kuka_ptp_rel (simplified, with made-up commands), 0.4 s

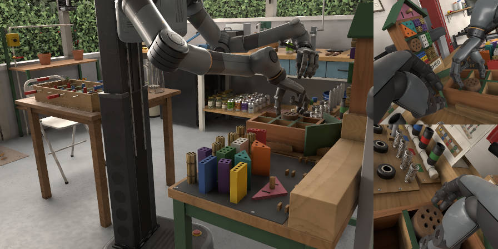R joints 40 37 -68 98 27 -46 49, 555 16 111, -3 12 -99, 86 52 4, 63, tips 16 7 124, 27 86 125, 6 86 125, -13 42 60. L joints 18 33 0 89 93 -78 -44, 570 204 210, -7 -53 -85, -52 74 -42, 10, tips 17 -34 123, 25 -60 124, 6 -60 125, -14 -60 121. Torso joints 785. Base. Camera 702 -1224 441, -38 88 -29, 92 39 -3

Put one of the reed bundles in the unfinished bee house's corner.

R: PTP_REL {A1 -6.49, A2 9.86, A3 3.58, A4 12.95, A5 -6.53, A6 -8.00, A7 10.23}
R: GRIP(62.8)
R: SET_thumb({thumb_x 0.9, thumb_y 0.5, thumb_z 0.0})
R: SET_ring({ring_x 0.2, ring_y -2.0, ring_z 5.6})
L: PTP_REL {A1 0.06, A2 0.01, A3 0.01, A4 -0.06, A5 0.02, A6 -0.03, A7 0.01}
L: GRIP(9.5)
